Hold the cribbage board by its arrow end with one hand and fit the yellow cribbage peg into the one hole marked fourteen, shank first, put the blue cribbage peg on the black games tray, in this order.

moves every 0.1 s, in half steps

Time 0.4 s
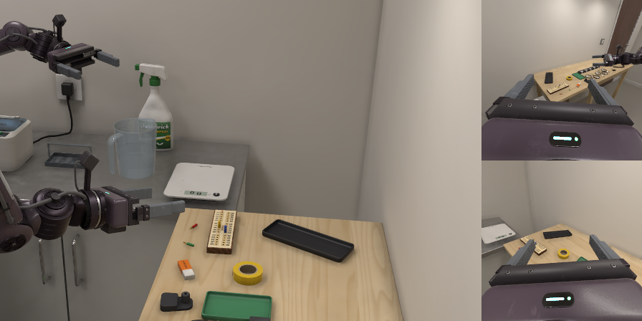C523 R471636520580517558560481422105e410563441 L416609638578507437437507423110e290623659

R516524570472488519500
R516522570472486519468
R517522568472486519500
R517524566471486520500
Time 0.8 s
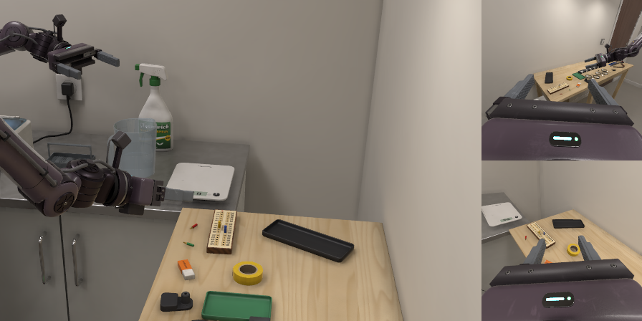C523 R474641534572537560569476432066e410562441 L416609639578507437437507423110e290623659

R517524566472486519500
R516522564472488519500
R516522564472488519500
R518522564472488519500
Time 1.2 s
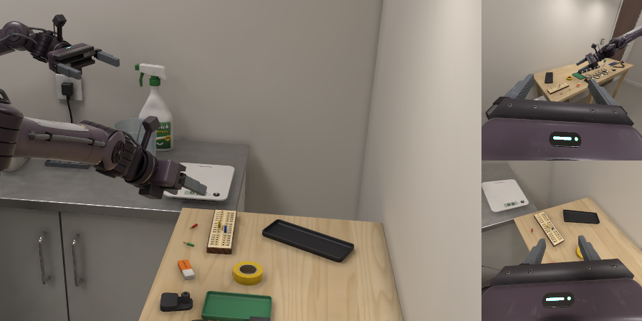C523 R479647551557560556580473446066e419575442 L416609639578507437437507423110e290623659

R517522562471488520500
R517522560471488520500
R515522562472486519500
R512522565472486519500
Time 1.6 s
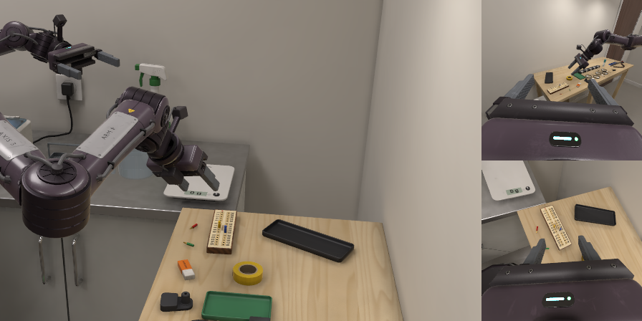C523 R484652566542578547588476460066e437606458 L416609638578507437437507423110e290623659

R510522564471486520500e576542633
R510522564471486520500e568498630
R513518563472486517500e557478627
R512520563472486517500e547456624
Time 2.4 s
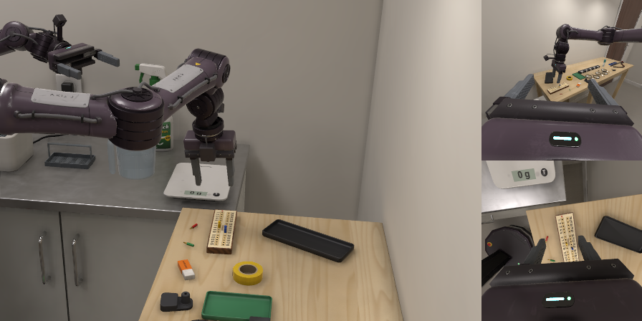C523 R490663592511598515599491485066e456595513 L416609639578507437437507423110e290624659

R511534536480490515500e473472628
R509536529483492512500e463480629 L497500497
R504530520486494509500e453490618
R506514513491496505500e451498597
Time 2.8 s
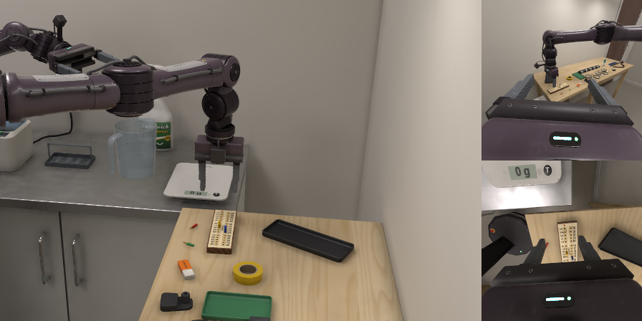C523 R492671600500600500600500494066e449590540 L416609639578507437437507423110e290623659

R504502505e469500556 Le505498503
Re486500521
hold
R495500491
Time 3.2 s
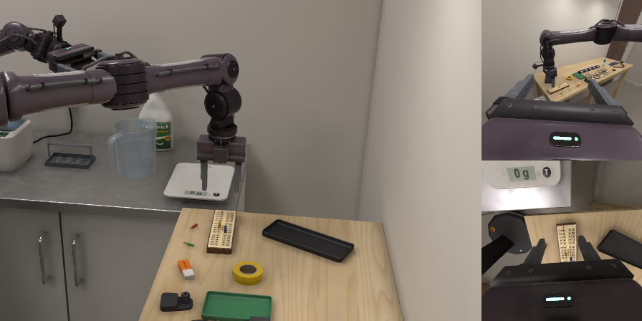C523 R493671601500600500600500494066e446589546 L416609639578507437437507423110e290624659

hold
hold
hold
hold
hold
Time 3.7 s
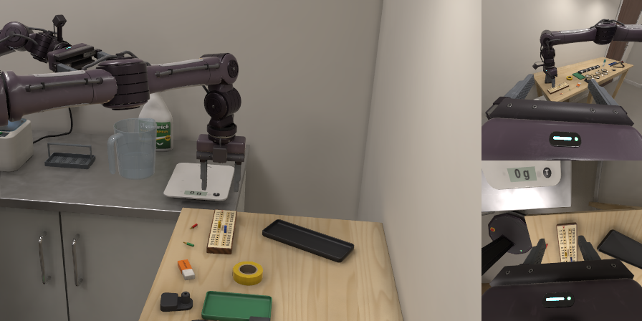C523 R493671601500600500600500494066e446589546 L416609639578507437437507423110e290624659

R498502494
R503518495
R509536495
R512538498
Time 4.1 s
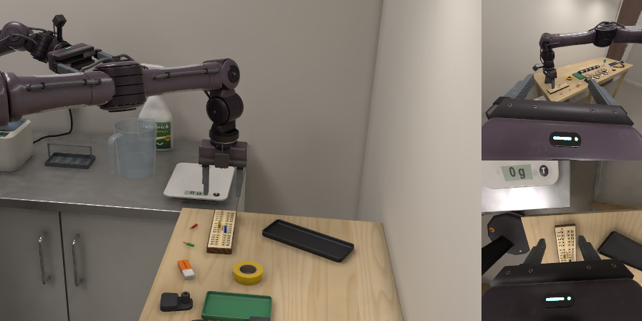C523 R495675601500600500600500494066e442592551 L416609639578507437437507423110e290624659

R508532500
R503530497
R500532492e502508499
R497532490
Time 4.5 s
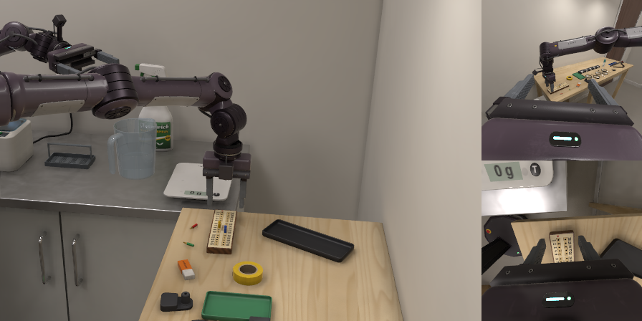C523 R496683602500600500600500494066e438596555 L416609639578507437437507423110e290624659

R497530490
R494528495
R495518497
R496508495
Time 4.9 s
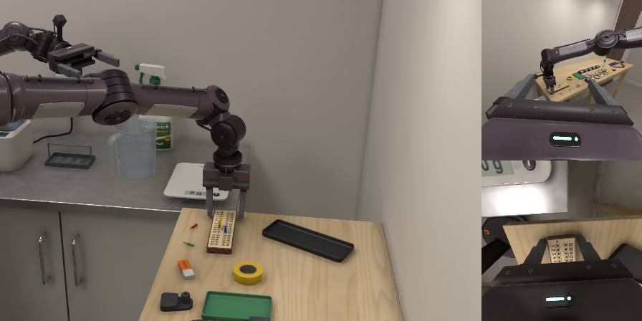C523 R496689602500600500600500494066e438600555 L416609639578507437437507423110e290624659

R496502493
hold
hold
R496498493500500500474
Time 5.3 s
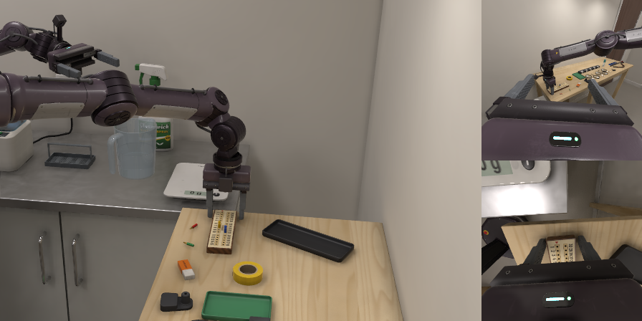C523 R496689602500600500600500494066e438600555 L416609639578507437437507423110e290624659

hold
hold
hold
hold
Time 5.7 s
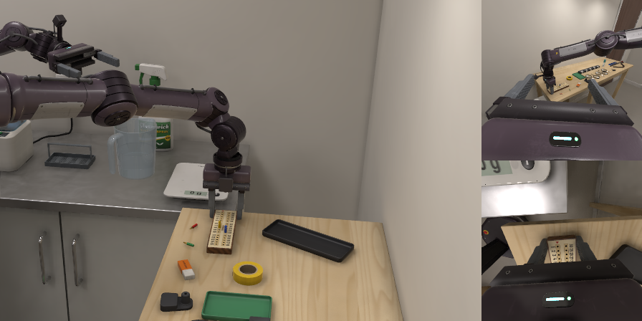C523 R497689602500600500600500494056e437600555 L416609639578507437437507423110e290624659

hold
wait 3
R495474491502504499500
R496452489503510501500e517468488
R497446484501516504500e515466487
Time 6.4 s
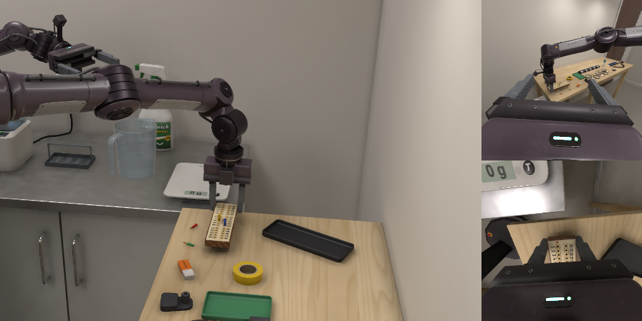C523 R497685602500600501600501490056e440596553 L416609639578507437437507423110e290623659

R495456478500524506500e516468484
R497464476500530506500
R499472471500534508500 L504500492503500501460
R497482471502534508500e515492481 L528514468507498508460
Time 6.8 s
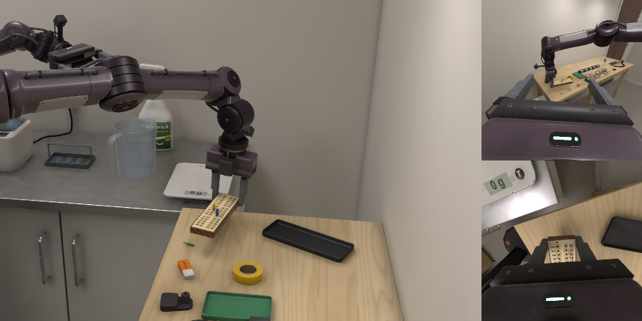C523 R498676597494600502594506466056e443591550 L417610638578509438437508423110e290623659

R498490473502534508500e517488476 L553528443511494515460
R500494473500536508500e510494486 L566534431514494519500
R500494473500536508500e508498485 L568536428516494518460
R500494475500534508500e511496482 L566536431516494518460
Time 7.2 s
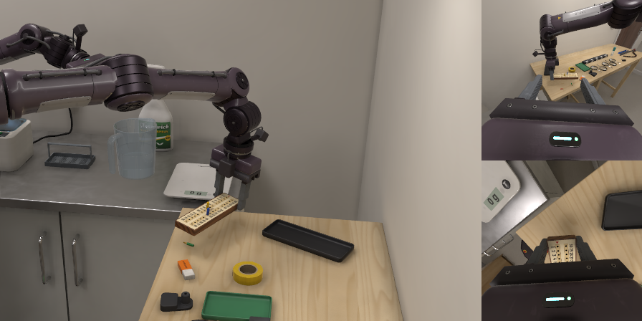C523 R499675593489599506580512442056e447588543 L432618624578525443439507421070e304624664

R499494475500534508500e512498484 L564534431517494520460
R499494475502534508500e510500480 L564534431517494520460
R500494473502536508500e510500478 L566534431516494518465
R498496473500536508500 L566536429514494519500
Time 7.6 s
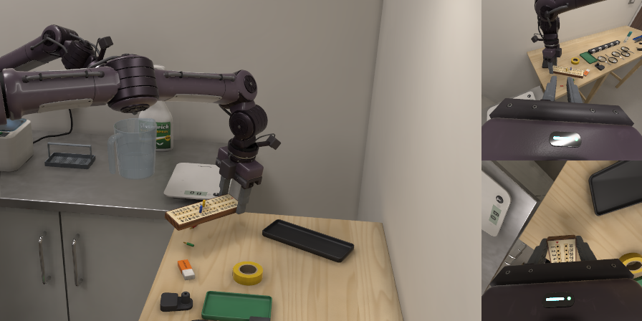C523 R500675588486598510561517422056e451586536 L447626609575543450441508419014e328628664

R499494475500534508500 L564536430515494520500
R499494477500534508500 L564534431517494520500
R499496475500534508500e511500469 L565532433516494518500e616486455
R499496475502534508500 L562532432516494518500e612482448
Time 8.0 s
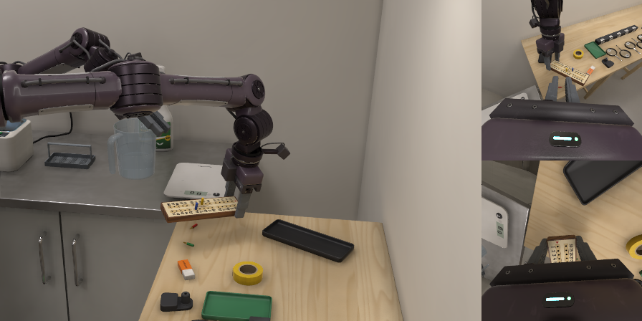C523 R501674584483597515537521409056e453586529 L462634595569559459444509418014e353626657

R499494475502534508500 L561534433517494520500
R499494477500536508500 L561534435514494519500
R500494479500534508500e504502480 L559534440514494519500
R498494482500530508500e504498480 L553538450514494517500
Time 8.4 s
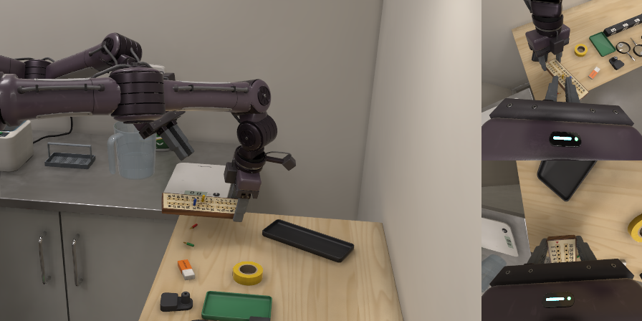C523 R503673579483596521510523403056e456586521 L476642581561573469446510417014e375619644

R500494485502526506500e503504484 L547542462513494515500e559468435
R497494490501518504500 L540546475511494513500
R494496494501512502500 L533544483510496512500
L520538490507498508500
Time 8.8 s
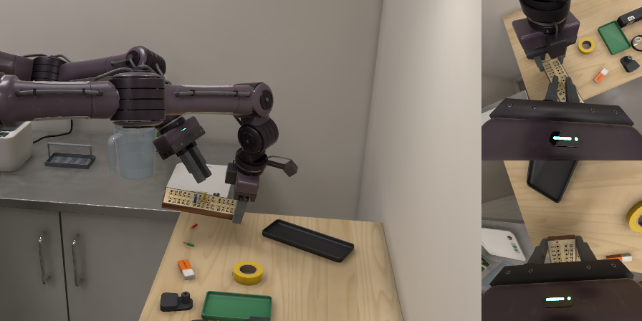C523 R503673577483596524497524403056e457586515 L486653575554581478447512416014e385613631

L513520494503498503500
L504510499501498502500
hold
hold
hold
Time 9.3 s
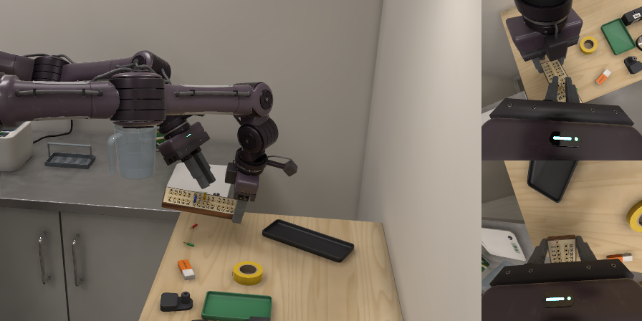C523 R503673577483596524497524403056e457586515 L487655575553582479448512415014e387612628

hold
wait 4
R491496499 L494496500
R489496497
hold
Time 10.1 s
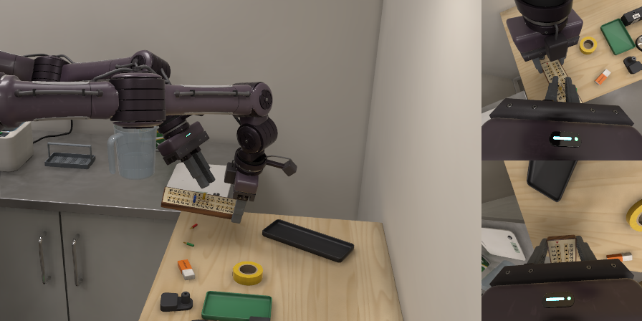C523 R502673577483596524497524403056e457586514 L487654575553582479448512415014e387612628

R494496500
hold
hold
L493508504
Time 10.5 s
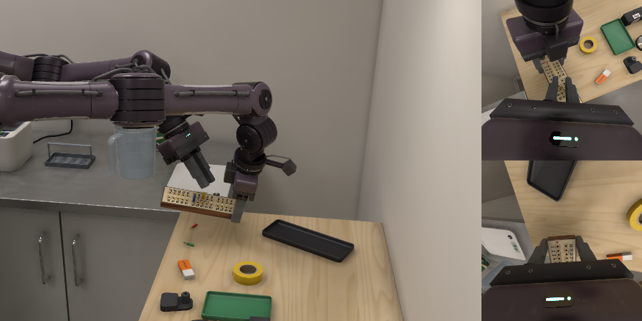C523 R502672577483596524497524403056e457586514 L487655575553582479448512415014e387612628

L490518507
L490520507499500498500
L492518507
L492518507
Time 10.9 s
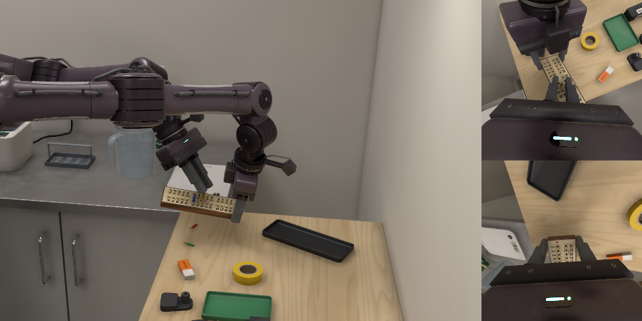C523 R502672577483596524497524403056e457586514 L486659576554582479448512415014e385615630

L493516504
L495512504
L495508504
L495504504
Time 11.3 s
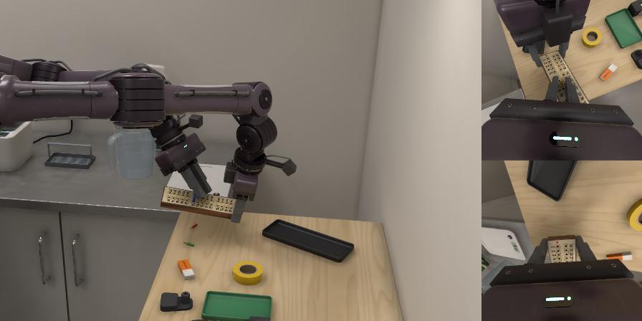C523 R502672577483596524497524403056e457586514 L485662577554582479448512415014e384617631

hold
hold
L496498499502500499486
hold
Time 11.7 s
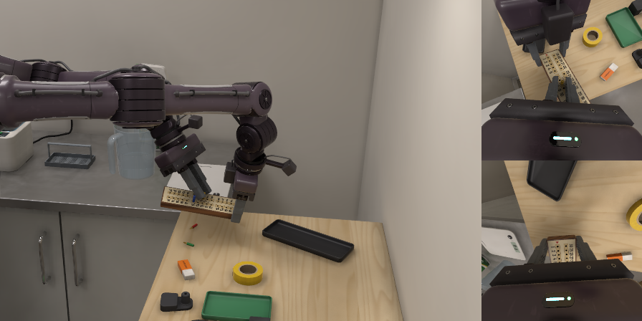C523 R502672577483596524497524403056e457586514 L485663577554582479448513415014e384617631

hold
hold
hold
hold
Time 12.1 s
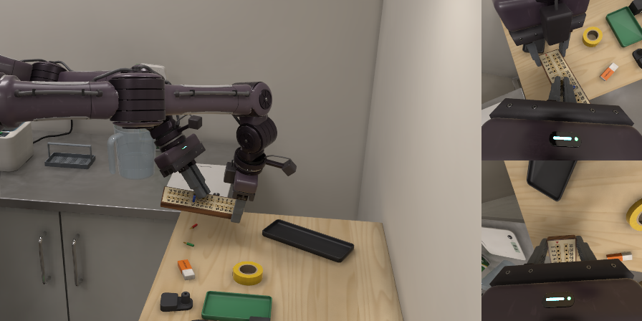C523 R502672577483596524497524403056e457586514 L485663577554582479448513415005e384617631

hold
hold
L497490499
L499482496
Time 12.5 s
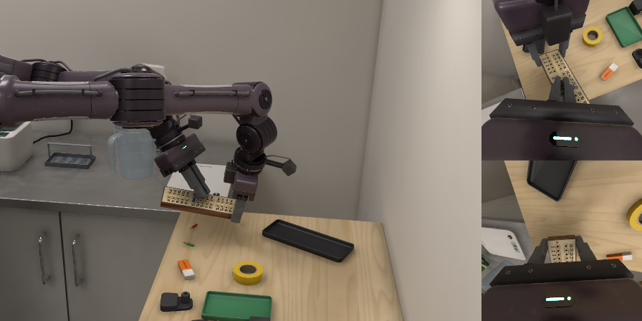C523 R502672577483596524497524403056e457586514 L485663577554582479448513415005e384616631

L499478496
L497480497
L486478496
L474476496
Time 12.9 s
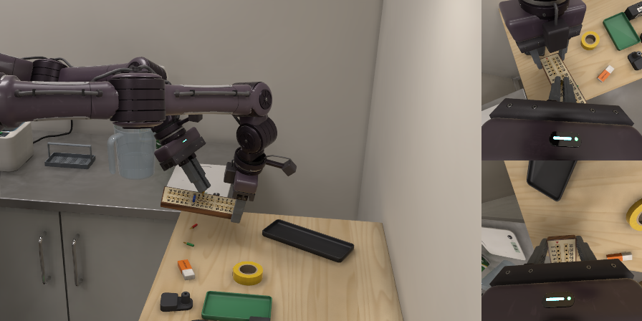C523 R502672577483596524497524403056e457586514 L484658576554582479448513415005e385615631

L458480499
L446486500
L444490501e479522519
L450494501
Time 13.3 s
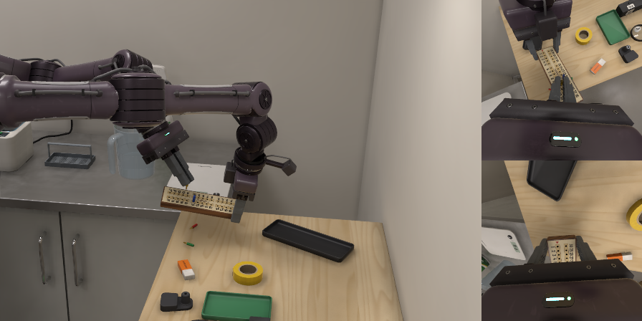C523 R502672577483596524497524403056e457586514 L476655576554581479448513415005e381618636

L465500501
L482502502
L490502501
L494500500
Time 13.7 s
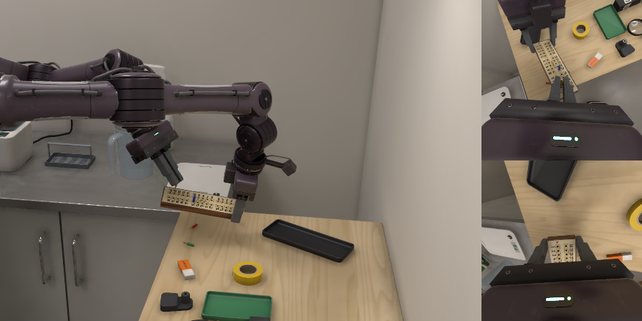C523 R502672577483596524497524403056e457586514 L470655576554582479448513415005e379620638

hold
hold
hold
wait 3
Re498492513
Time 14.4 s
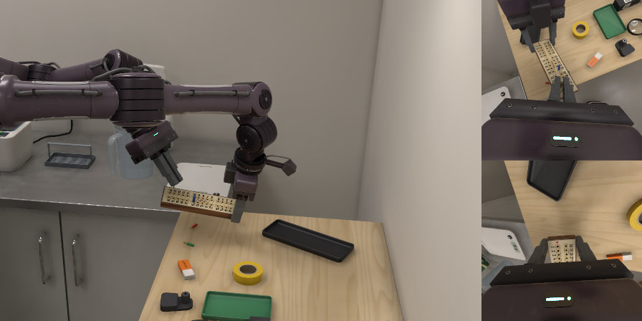C523 R502672577483596524497524403056e457586514 L470655576554582479448513415005e379620638

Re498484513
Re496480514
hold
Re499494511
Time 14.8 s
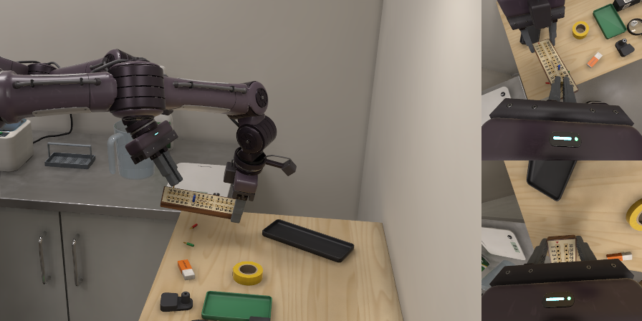C523 R502672577483596524497524403056e456582514 L469655576554582479448513415005e379620638

hold
hold
hold
hold
L498500501
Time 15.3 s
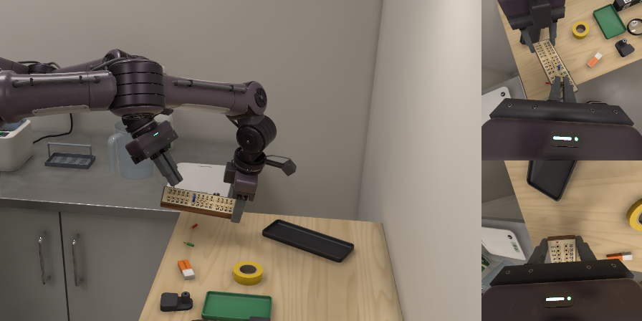C523 R502672577483596524497524403056e456581514 L470655576554582479448513415005e379620638

L500504500
hold
L497502499
hold
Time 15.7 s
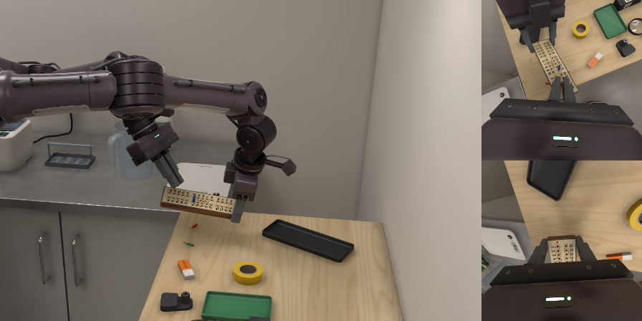C523 R502672577483596524497524403056e456581514 L470656576554582479448513415005e379620637

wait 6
L496500501
L496502501
L494502502
L495502504
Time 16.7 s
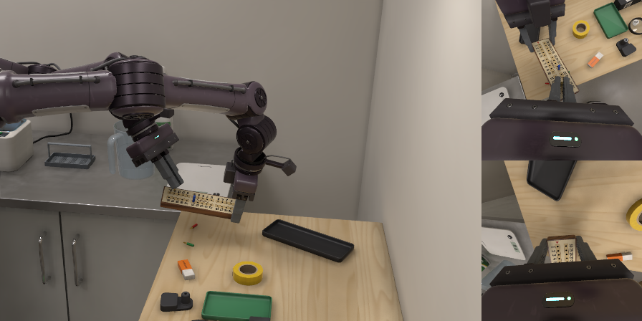C523 R502672577483596524497524403056e456581514 L470657576554582479448513415005e378620638

L496504501
L496504501
L494504502
L494506502
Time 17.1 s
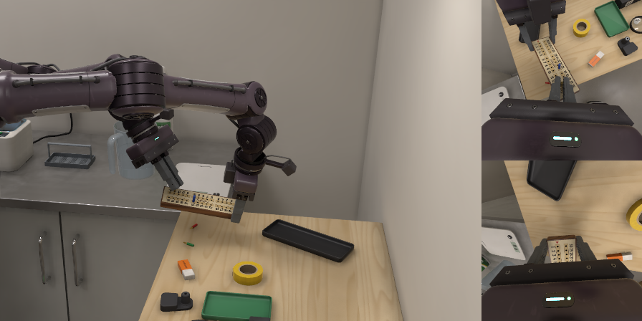C523 R502672577483596524497524403056e456581514 L470658576554582479448513415005e378621638

L494506502
L495506504
L495506504
L495506504
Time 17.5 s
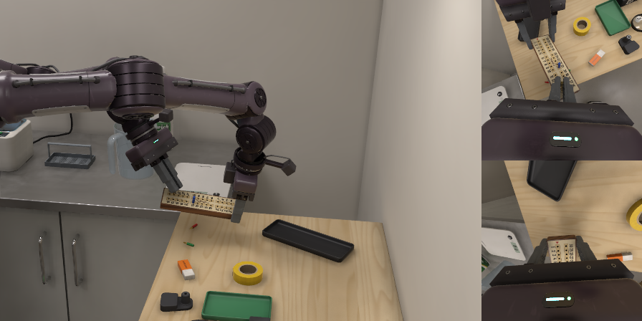C523 R502672577484596524497524403056e456581514 L469659577554582479448513415005e377622638

R493498498499500503500
hold
R496496499501500502500
R496496499
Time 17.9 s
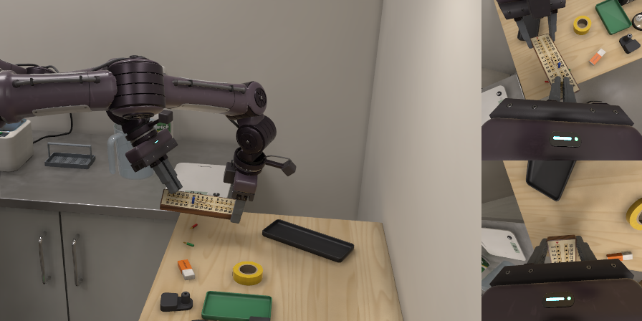C523 R502673577483596524497524403056e456581514 L469660577554582479448513415005e377622639

hold
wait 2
L497496499
L497492499499502498500
L499492498500502494500
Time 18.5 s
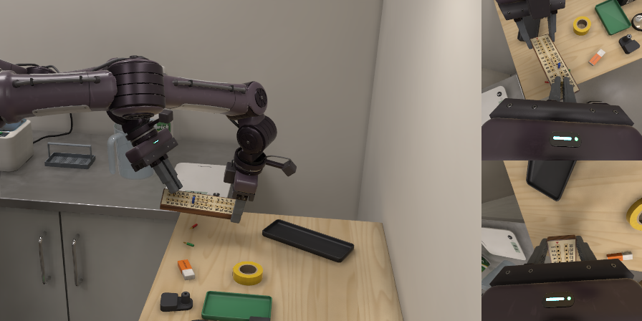C523 R502672577483595524497524403056e456581514 L469659577554581479448513416005e377622639

L499492498501502491500
L497494497500502494500
hold
hold
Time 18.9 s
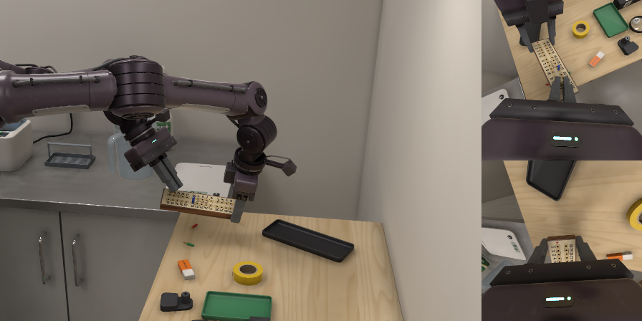C523 R502672577483595524497524403056e456581514 L470659576557579478447515416005e375623640

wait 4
L496500501
L497502503
L497504503
L496504501
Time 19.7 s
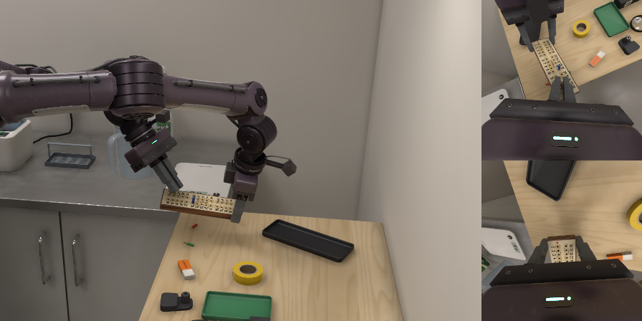C523 R502672577483595524497524403056e456581514 L470659576557579478447515416005e375623640

L496504501
L494504502
L495506504
L497506503
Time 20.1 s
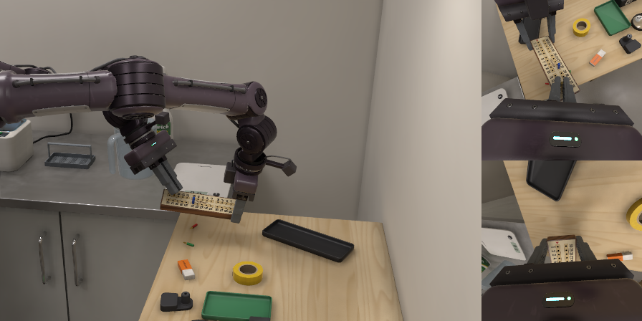C523 R502672577483596524497524403056e456581514 L469661577557579478447515416005e374623640

L497506503
L496506501
L496504501
L496502501
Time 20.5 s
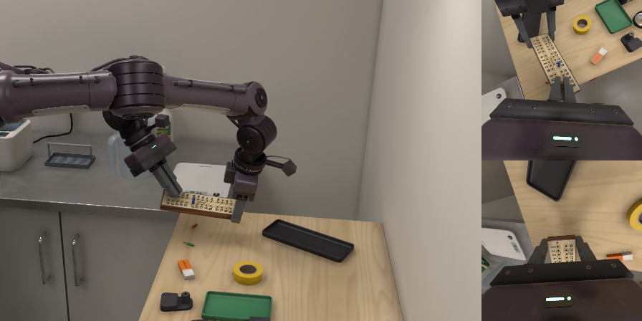C523 R502672577483596524497524403056e456581514 L469662577557579478447515416005e374624641

hold
hold
L498498501
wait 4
L496498501500500500510
L496498501500500500509
hold
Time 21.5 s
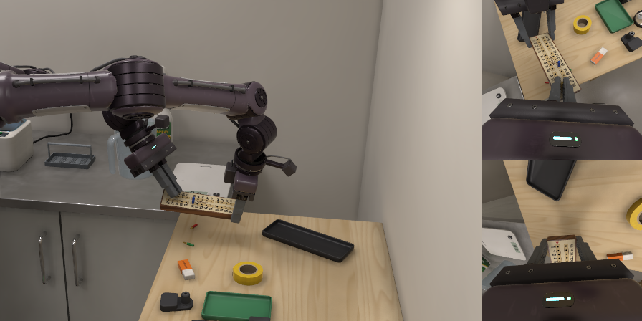C523 R502672577483596524496524403056e456581514 L469663577557579478447515416005e374624641

hold
hold
hold
L497490499
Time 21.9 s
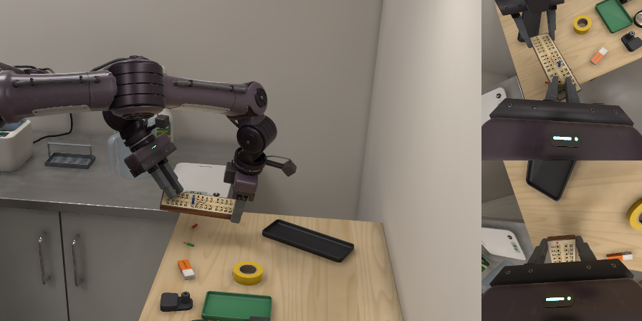C523 R502672577483595524497524403056e456581514 L469663577557579478447515416014e374624641

L498474494
L491462497
L475462506
R492498502499492498500 L454464521e483504520
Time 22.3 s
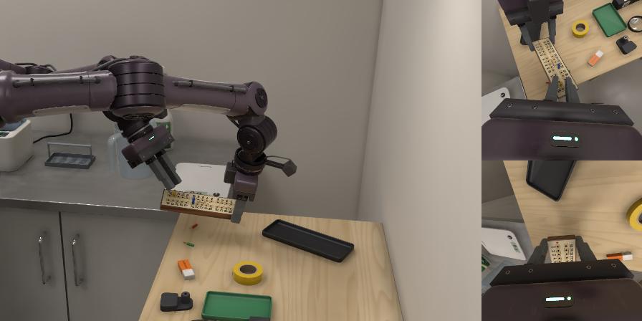C523 R502673577483595524497524403056e456581514 L468657577557579478447515416014e375622641

R488498510499478496500 L435466533e469496541
R486498517498468494500 L421468544e462466565
R489500518496466493500 L416470545500500500500e455444577
R488502516496466493500 L417472543e451434576
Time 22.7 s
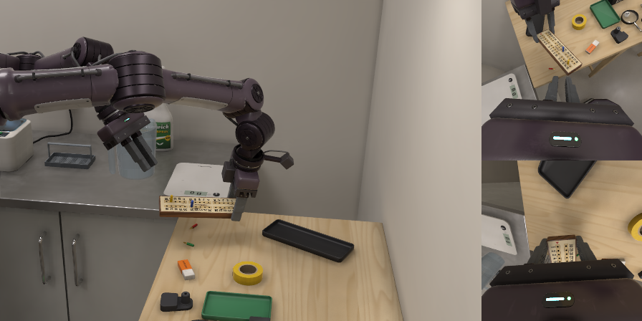C523 R501673580482597519518522404056e455580521 L452649585558579478448516416014e366616654

R490500514498466494500 L420474540e446428569
R491500511498466494500e489512543 L435476533e450442549
R490502514498466494500e489518545 L453484523e462460531
R488504514498466494500e487516544 L473492513e476476518
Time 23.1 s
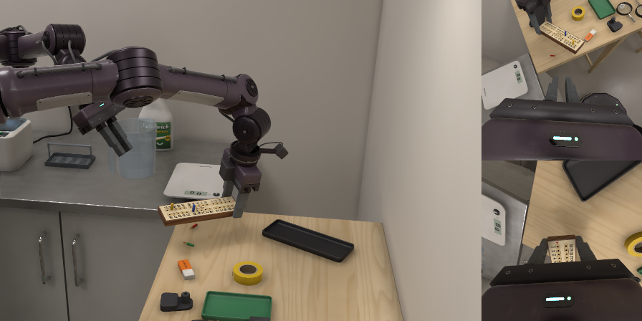C523 R500674583483598513541519411056e453581529 L439644592558579478448516416014e355604666

R490502514498466494500e487514544 L489496504
R490502514496468493500e485510545
R490502514496468493500e484508543 L497498499
R490500514498466494500e485506538
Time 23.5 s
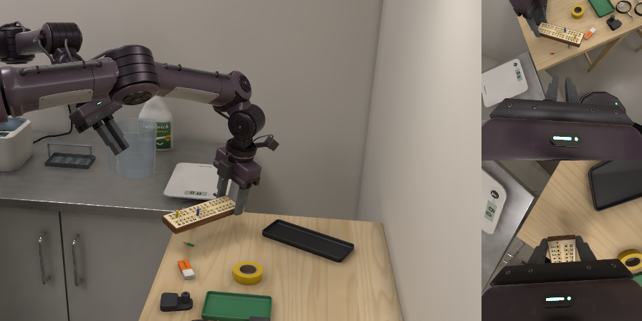C523 R498675587485599507564515425056e451582536 L437644594557579478447515416014e354602667

R489500512498466494500e484512536
R489500512498466494500e486514536
R490502514496466495500e484512536 L497500499
R490502514496466493500e482512535 Le499498498
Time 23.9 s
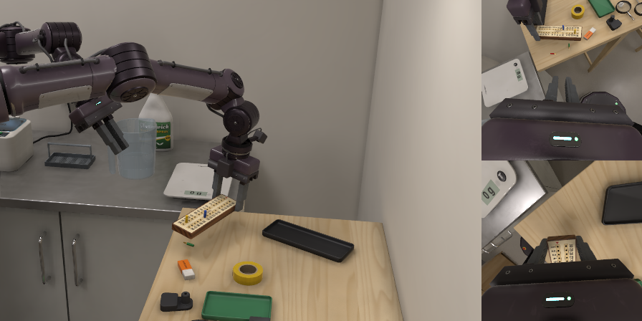C523 R497675591489599501584510447056e448582542 L437644594557579478447515416014e355603667

R489500512498466492500e486514529
R489502512498466494500
R487514512496466495500
R492518513498468492500e484526528
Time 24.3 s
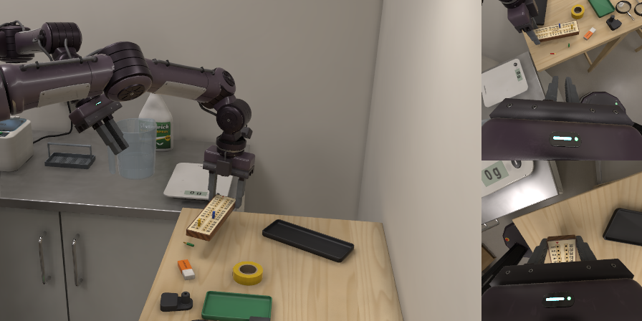C523 R496676594493600497595505468056e445583546 L436644594557579478447515416014e354602667

R491526511498468494500e483534526
R492532509498474494500e483538526
R494534506499480496500e481538525
R494532500499488498500e484538522
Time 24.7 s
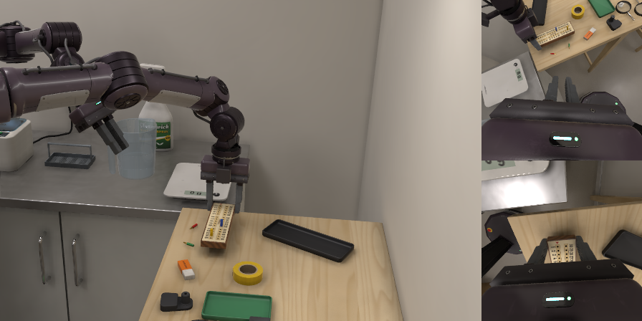C523 R495684598499600495600501492056e443590550 L437644594557579478447515416014e354602667

R493528498499494498500e485534517
R494518495
R494508495
R496504493
